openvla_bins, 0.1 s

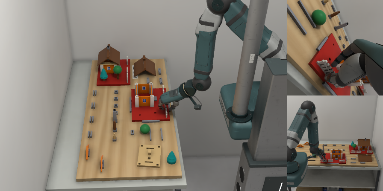R 103 57 1711, -10 51 85, -99 -6 -8, 11, tips 15 28 125, 15 65 126, 7 44 74. Base. Camera 1118, -1 -81 -59

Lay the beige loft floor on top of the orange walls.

125 130 114 121 128 128 31 128 128 128 128 128 128 128 128 128 128 128 128
